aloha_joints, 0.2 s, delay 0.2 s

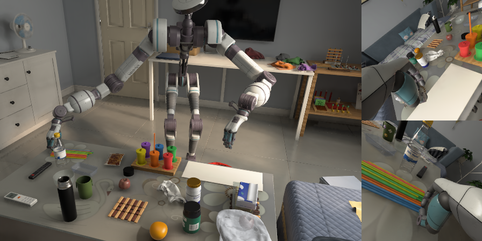R joints 29 40 34 53 67 -46 -50, 489 -878 7, 7 -1 -100, 97 -25 7, 0, tips 24 44 133, 27 72 136, 9 54 93. L joints 75 45 -51 92 62 -55 -6, 799 209 219, 0 0 -100, -77 64 0, 21, tips 21 -37 153, 30 -79 155, 6 -79 155. Torso joints 347. Camera 2145 -167 967, -91 7 -41, 6 100 3
[1.306, 0.782, -0.892, 1.599, 1.083, -0.952, -0.110, 0.18, 0.021, -0.037, 0.153, 0.030, -0.079, 0.155, 0.006, -0.079, 0.155, 0.498, 0.701, 0.592, 0.924, 1.177, -0.799, -0.865, 0.00, 0.024, 0.044, 0.133, 0.027, 0.072, 0.136, 0.009, 0.054, 0.093, 0.347]

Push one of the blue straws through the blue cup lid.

[1.306, 0.781, -0.892, 1.599, 1.083, -0.952, -0.110, 0.18, 0.021, -0.037, 0.153, 0.030, -0.079, 0.155, 0.006, -0.079, 0.155, 0.473, 0.683, 0.590, 0.977, 1.155, -0.794, -0.821, 0.00, 0.024, 0.044, 0.133, 0.027, 0.072, 0.136, 0.009, 0.054, 0.093, 0.347]
